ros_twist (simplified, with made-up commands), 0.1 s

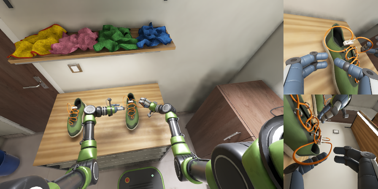R 603 -65 1031, 54 84 7, -19 4 98, 13, tips 0 -16 130, 12 15 131, -12 14 130. L 602 80 989, 54 -55 -64, -44 -83 34, 13, tips 0 16 129, 12 -14 131, -12 -14 131. Base. Camera 107 -11 1785, 59 -9 -80, -15 -99 0

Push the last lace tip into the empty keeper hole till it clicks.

right_twist: {linear: {x: -0.001, y: -0.110, z: 0.012}, angular: {x: 0.00, y: 0.00, z: 0.00}}
right_gripper: {position: 0.024}
right_thumb: {thumb_x: 0.000, thumb_y: -0.082, thumb_z: -0.005}
right_index: {index_x: 0.000, index_y: 0.084, index_z: 0.001}
right_middle: {middle_x: 0.000, middle_y: 0.084, middle_z: -0.002}
left_twist: {linear: {x: -0.067, y: 0.064, z: 0.069}, angular: {x: 0.00, y: 0.00, z: 0.00}}
left_gripper: {position: 0.025}
left_thumb: {thumb_x: 0.000, thumb_y: 0.078, thumb_z: -0.001}
left_index: {index_x: 0.000, index_y: -0.089, index_z: 0.002}
left_middle: {middle_x: 0.000, middle_y: -0.089, middle_z: 0.001}
cmd_vel: {linear: {x: 0.000, y: 0.000}, angular: {z: 0.00}}
